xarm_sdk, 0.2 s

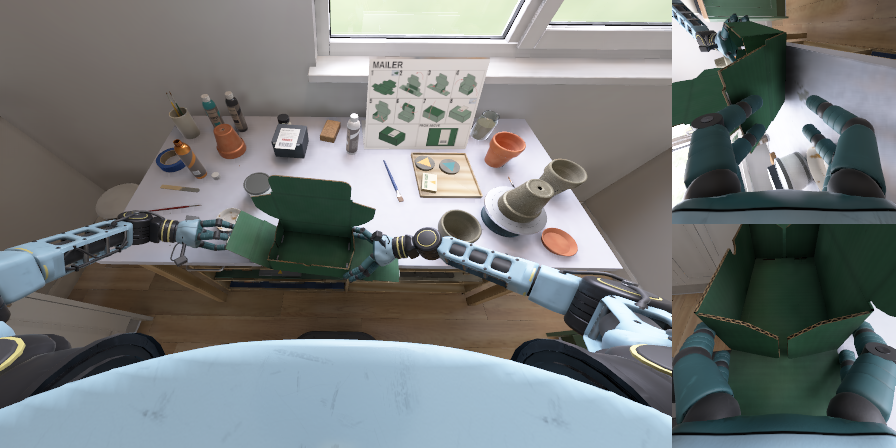R 382 -40 775, 8 86 -50, 100 -10 -1, 112, tips 19 -76 126, 19 76 125, -19 73 127, -19 -72 127. L 412 306 814, 12 -89 -44, 4 45 -89, 44, tips 19 31 131, 19 -30 131, -19 -30 131, -19 30 131. Base. Head 1 59. Camera 120 2 1396, 51 1 -86, 1 -100 0
right.set_servo_cartesian([382.1, -39.5, 775.2, -178.4, -60.2, 83.0])
right.set_gripper_position(850)
right.move_thumb(19.2, -76.1, 125.7)
right.move_index(18.6, 75.5, 125.4)
right.move_middle(-18.6, 72.7, 127.2)
right.move_ring(-18.6, -72.2, 127.4)
left.set_servo_cartesian([412.5, 305.8, 814.0, -116.3, 5.2, -175.1])
left.set_gripper_position(338)
left.move_thumb(18.6, 30.6, 131.3)
left.move_index(18.6, -29.9, 131.2)
left.move_middle(-18.6, -30.0, 131.0)
left.move_ring(-18.6, 30.0, 131.2)
base.move(0.0, 0.0, 0.0)
head.move(0.7, 59.5)

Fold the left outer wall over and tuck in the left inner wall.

right.set_servo_cartesian([381.9, -39.1, 773.9, -178.5, -60.2, 83.0])
right.move_thumb(18.8, -72.6, 127.5)
right.move_index(18.6, 71.1, 128.1)
right.move_middle(-18.6, 71.6, 127.7)
right.move_ring(-18.6, -71.3, 128.4)
left.set_servo_cartesian([409.7, 279.1, 821.7, -113.8, 4.9, -174.9])
left.set_gripper_position(378)
left.move_thumb(18.6, 33.3, 131.3)
left.move_index(18.6, -33.1, 131.2)
left.move_middle(-18.6, -33.1, 131.0)
left.move_ring(-18.6, 33.1, 131.2)
